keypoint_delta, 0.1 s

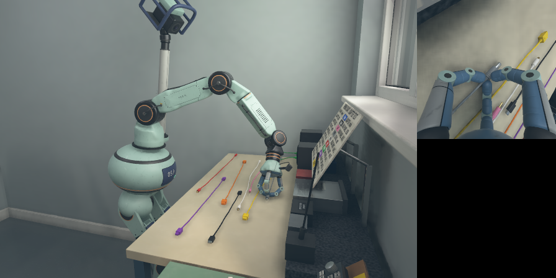R 232 481 1091, -23 82 -53, -96 -28 -2, 9, tips 0 -11 133, 14 9 133, -8 6 133. Base. Camera 487, -1 21 98, 100 3 0

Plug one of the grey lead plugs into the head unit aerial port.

R499504499492498500509503500t500503498i493496497m503497497 B500500500
